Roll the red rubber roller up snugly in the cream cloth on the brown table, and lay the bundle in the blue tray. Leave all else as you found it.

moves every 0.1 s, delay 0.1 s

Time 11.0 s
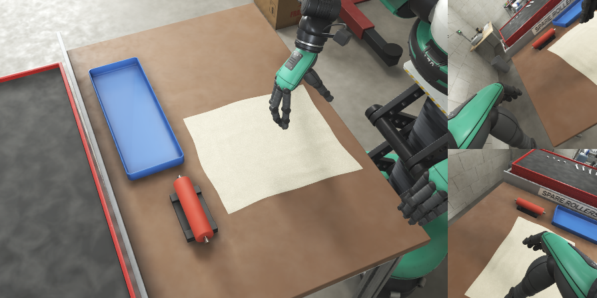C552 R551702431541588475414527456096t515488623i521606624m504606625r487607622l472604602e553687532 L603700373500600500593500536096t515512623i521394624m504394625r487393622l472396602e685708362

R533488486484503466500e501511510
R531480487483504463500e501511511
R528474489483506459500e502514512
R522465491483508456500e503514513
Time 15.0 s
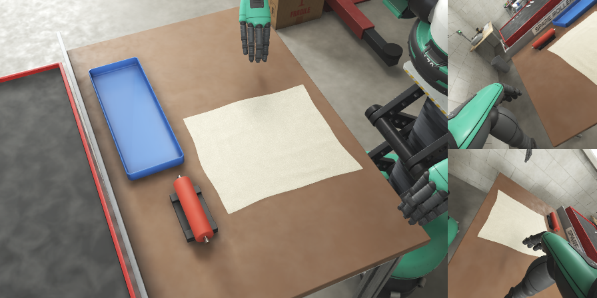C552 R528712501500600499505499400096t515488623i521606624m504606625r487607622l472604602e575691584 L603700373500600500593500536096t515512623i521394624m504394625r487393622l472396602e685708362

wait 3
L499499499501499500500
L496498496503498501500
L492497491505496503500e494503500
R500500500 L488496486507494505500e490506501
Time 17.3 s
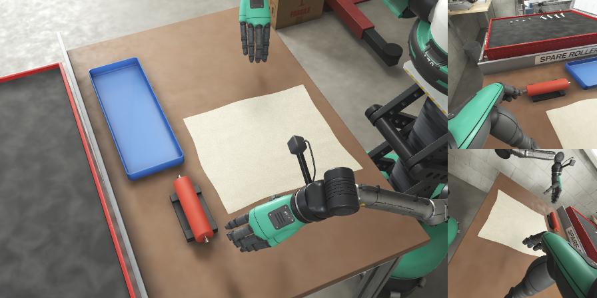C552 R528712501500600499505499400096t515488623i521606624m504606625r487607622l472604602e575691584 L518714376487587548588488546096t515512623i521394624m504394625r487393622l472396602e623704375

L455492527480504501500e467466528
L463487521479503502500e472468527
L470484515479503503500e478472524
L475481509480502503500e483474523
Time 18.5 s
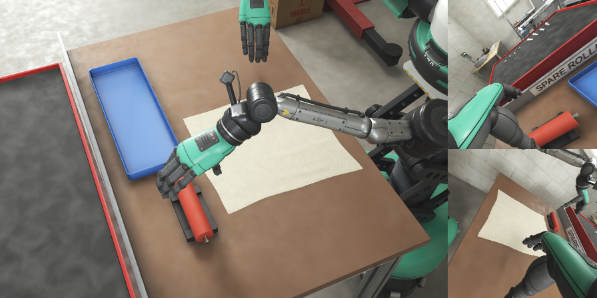C552 R528712501500600499505499400096t515488623i521606624m504606625r487607622l472604602e575691584 L488702388484599494592517536096t515512623i521394624m504394625r487393622l472396602e601678398

Rt500502501i500499500m500499500r500497500l500498501 L501510500t500499500i500501500r500504500l500503502
Rt500510503i500495502m500497501r500494500l500496502 L500520501t500492502i500504501m500502500r500506500l500504502
Rt500504501i500496501m500495500r500496500l500497502 L499528501t500499500i500501500m500502500r500502500l500501501
Rt500505501i500493501r500495500l500497502 L499530500t500495501i500505501m500507500r500505500l500503502
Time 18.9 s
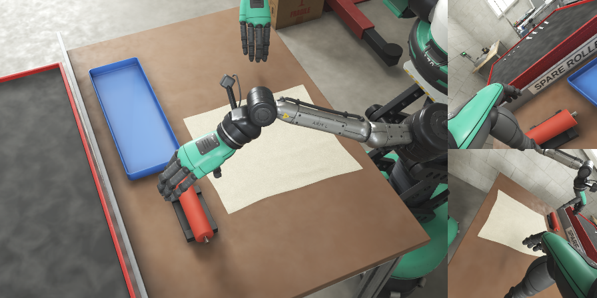C552 R528712501500600499505499400096t515491624i521604625m504605625r488603622l472602603e575691584 L488706389484599494592517536096t515510624i521396625m504395625r488397622l472398604e602681396

Rt500503499i500495500m500496499r500495500l500496502 L500530501t500494500i500507500m500512500r500505500l500506503
Ri500496500m500495500r500495500l500497501 L500530501t500491500i500509500m500512500r500507500
Rt500503500i500496500m500495500r500495500l500497501 L500531501t500489500i500511500m500511500r500510500l501508503
Rt500505500i500496500m500495500r500495500l500497501 L500530500t500493501i500504501m500502500
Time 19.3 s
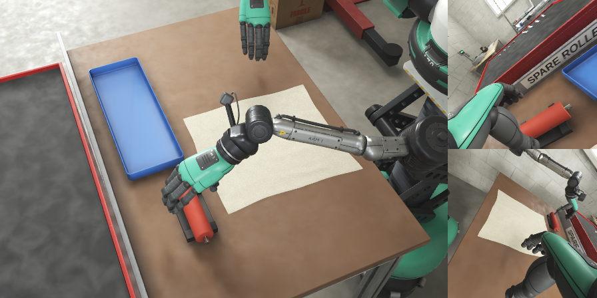C552 R528712501500600499505499400085t515497624i521596626m504599625r488597622l472597606e575691584 L488719389484599494592517536081t515502624i521405625m504406625r488403622l472404607e603688395

Rt500506500i500496500m500495500r500495500l500495503 L500528501t500498500i500503500m500501500r500501500l500499500
Ri500496500m500495500r500496500 L500524501t500496500i500504500m500505500r500503500l500501501
Rt500501500i500500499m500499500 L501514500t500494500i500509500m500505500r500505500l500507501
Rt500508500i500496500m500497500 Lt500496500i500505500m500505500r500505500l500509502
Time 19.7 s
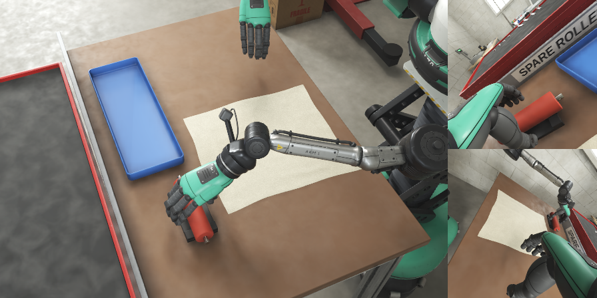C552 R528712501500600499505499400074t515503624i521591626m504593625r488591622l472593608e575691584 L488730389484599494592517536069t515495625i521411625m504411625r488409622l472406608e603693395

Rt500501500i500499500 Lt500497500i500504500m500505500r500505500l500506500
Rt500505500i500497500 Lt500497500i500502500m500504500r500504500l500502500
Rt500497500i500501500
Ri500501500m500499500 L500500500t500491499i500505499m500502499
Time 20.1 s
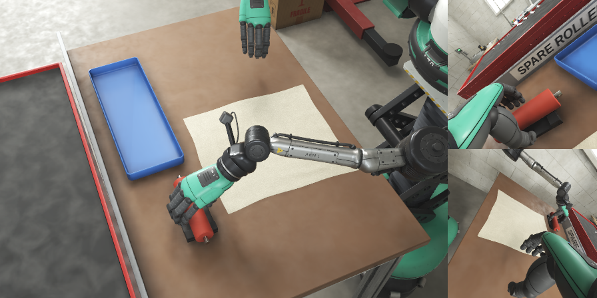C552 R528712501500600499505499400068t515507624i521589625m504590625r488590622l472592608e575691584 L488732389484599494592517536057t515490625i521418626m504418625r488416622l473416609e603694395

Ri500501500 Lt500497500i500504500m500505500r500504500l500505500
Lt500494500i500509500m500510500r500510500l500511500
Lt500491500i500512500m500511500r500512500l500512500
Lt500489500i500511500m500511500r500512500l500510500
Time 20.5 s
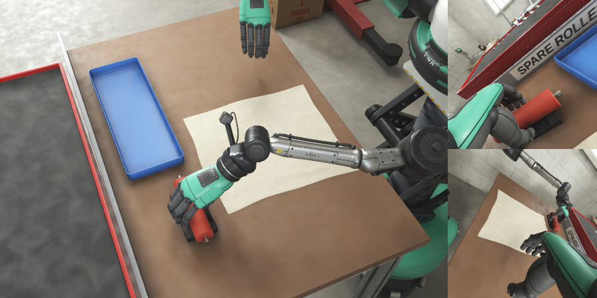C552 R528712501500600499505499400070t515505624i521589625m504589625r488590622l472592608e575691584 L488732389484599494592517536046t515484625i521423625m504424625r488422622l473422609e603694395

Lt500494500i500501500m499500500r500505500l500505500
Lt500489498i500505499m500502499r500502499
Lt502477494i500511497m500505498r500504499
Lt503470490i500516495m501508497
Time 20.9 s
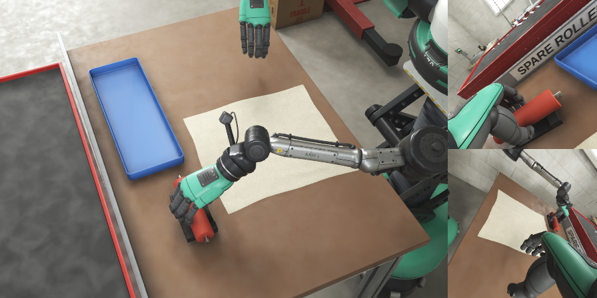C552 R528712501500600499505499400070t515505624i521589625m504589625r488590622l472592608e575691584 L488732389484599494592517536037t515480625i521429626m504428625r487429622l472431609e603694395

L500498500r500505499
L500495500t502469490i499519495m500512497l500503500
L500487501e500491498
L500475501m500511497l500503500
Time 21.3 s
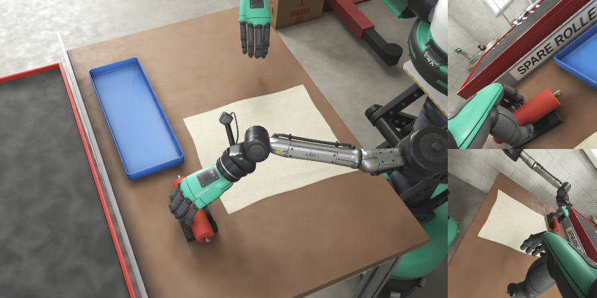C552 R528712501500600499505499400070t515505624i521589625m504589625r488590622l472592608e575691584 L488732389484599494592517536034t516478624i521429625m504429625r487429622l472432609e603694395

L505467505r501505499
L515466514500500499500
L525475524501500498500
L532486532501500498500
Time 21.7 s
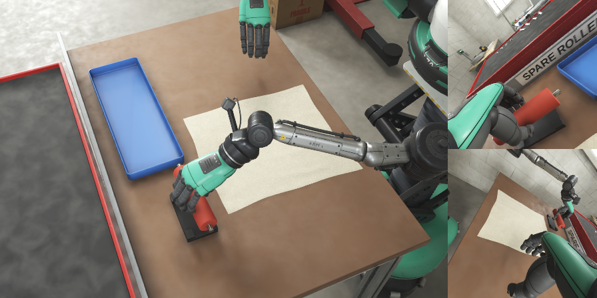C552 R528712501500600499505499400070t515505624i521589625m504589625r488590622l472592608e575691584 L490721392485599494592517536034t517479624i521430626m504430625r488430622l472434609e604689392

L536496537501500497500
L538499539501500497500e514505483
L538499540502500496500t500469490i500518495e511503488
L539499540502501496500e509502491
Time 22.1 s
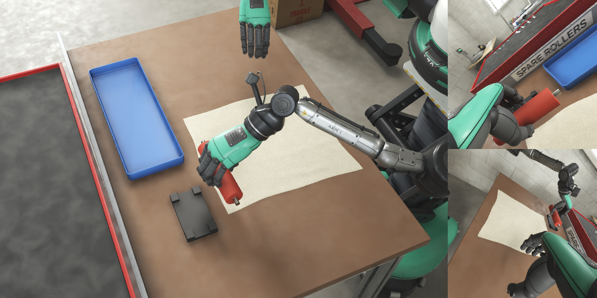C552 R528712501500600499505499400070t515505624i521589625m504589625r488590622l472592608e575691584 L504718405487599495592514537034t517479624i521430626m504430625r488430622l472434609e611692383

L539499540502501496500e506503494
L539499539501500496500t499470490i499517495m501509497e504503496
L538500539501500496500e501503499
L537500538501500497500e500502501
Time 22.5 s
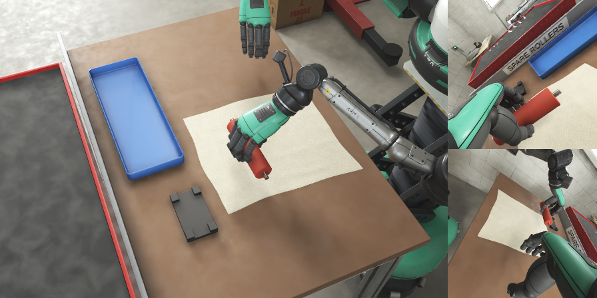C552 R528712501500600499505499400070t515505624i521589625m504589625r488590622l472592608e575691584 L519718419491600497593510536034t517479624i521430626m504430625r488430622l472434609e614693380

L536505537501500497500e499504502
L534510535e498507503
L529515530501500498500t500469490i500518495m500510497l500502500e498509504
L523515524
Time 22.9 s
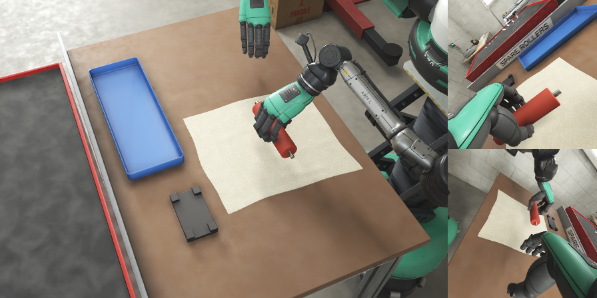C552 R528712501500600499505499400070t515505624i521589625m504589625r488590622l472592608e575691584 L536720436494600497593506537034t516479624i521430625m504430625r488430622l472434609e614695380

L516512517
Lt499469490l501500500
L502500502
hold
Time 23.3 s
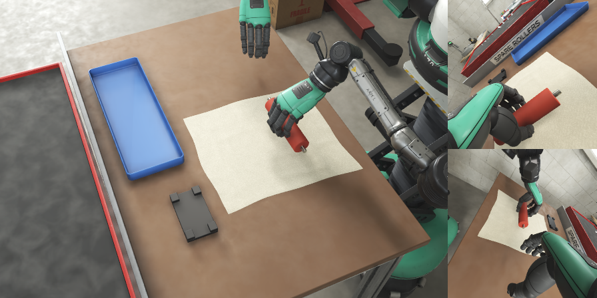C552 R528712501500600499505499400070t515505624i521589625m504589625r488590622l472592608e575691584 L543725443495600498593505537034t516479624i521430625m504430625r488430622l472435610e613698382

hold
hold
Lt499470491i499517495l500502499
L501498500
hold
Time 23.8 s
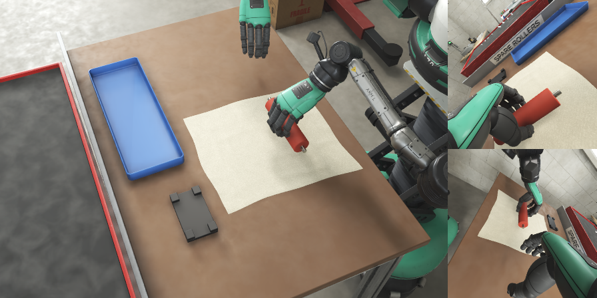C552 R528712501500600499505499400070t515505624i521589625m504589625r488590622l472592608e575691584 L543725443495600498593505537034t516479624i521430625m504430625r488430622l473435609e613698382

hold
hold
L501508499500502500500
L500518499500504500500
L500521499
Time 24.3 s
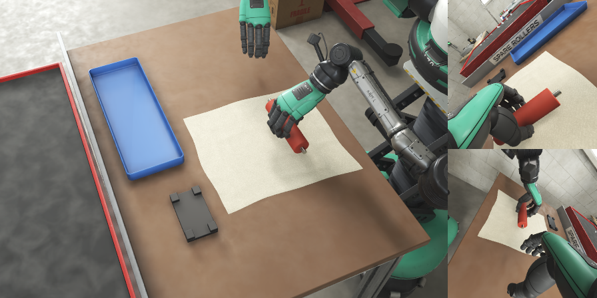C552 R528712501500600499505499400070t515505624i521589625m504589625r488590622l472592608e575691584 L543727443495600498593505535034t516479624i521430625m504430625r488430622l472435609e614698381

L501518500t498477494i500513497m501507498r500503499l500501500
L501510500t499492498i500504499m500502499r500501500l500501500
Lt500501500i500499500m500499500r500499500l500499500
Lt500501500i500498500r500498500l500498500
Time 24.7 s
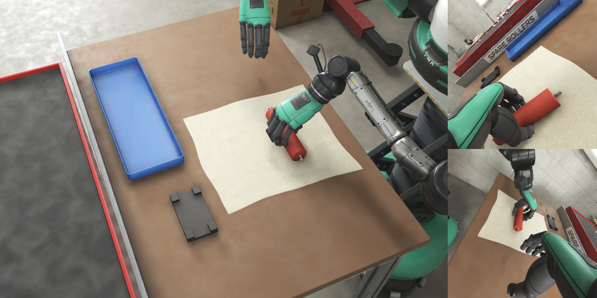C552 R528712501500600499505499400070t515505624i521589625m504589625r488590622l472592608e575691584 L543734443495600499594505533035t516480624i521430625m504430625r488430622l472435609e615702381

Lt500501500i500498500m500498500r500498500l500497500
Lt500501500i500498500m500497500r500497500l500497500
Lt500504500i500495500m500494500r500494500l500493500
Lt499507500i500492500m500492500r500491500l500487500
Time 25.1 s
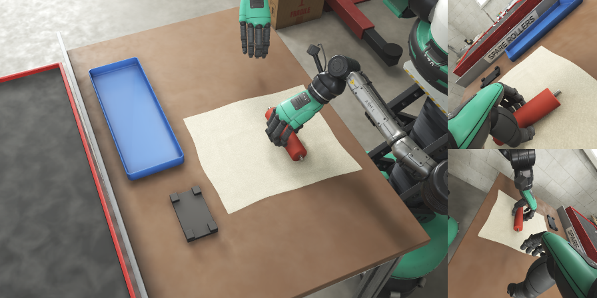C552 R528712501500600499505499400070t515505624i521589625m504589625r488590622l472592608e575691584 L543734443495600498594505533041t516483624i521427626m504427625r488427622l473431609e616702381

Lt499505500
Lt499502500
Ll500496500
hold
hold
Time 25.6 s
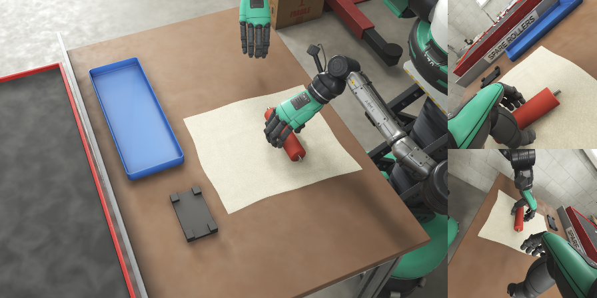C552 R528712501500600499505499400070t515505624i521589625m504589625r488590622l472592608e575691584 L543734443495600498594505533053t515488625i521419626m504420625r488419622l472418609e615702381

hold
R504501499t500503500i500498500m500499500r500498500l501499501 L500486500
R508503497t500508500i500496500m500498500r500496500l501497501 L501472500500501500500e496485499
R513505495t500501500i500499500m500499500r500497500 L506467498499506500500
R515507494t500508500i500495500m500496500r500496500l500496500 L512474495499512499500
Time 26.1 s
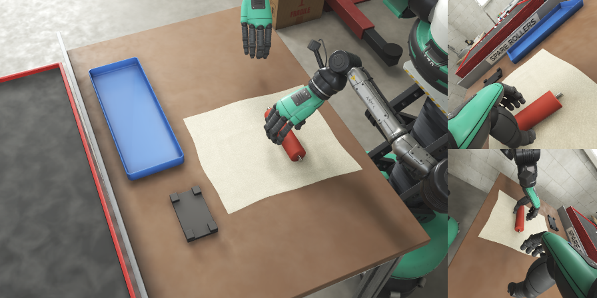C552 R529712500500600499505499400065t515507624i521588625m504589625r488588622l473590609e576691585 L543728443495600499594505533053t515488625i521419626m504419625r488419622l472417609e615699381

R518508493t500501500i500498500m500498500r500498500l499500500 L517485492500516499500
R521509492t500503500i500498500m500499500r500495500l499497499 L519494491501519499500
R522510491t500513499i500493500m500496500 L520499491501520499500
R522510491t500504500i500495500m500495500r500496500l500501499 L520500491500520499500
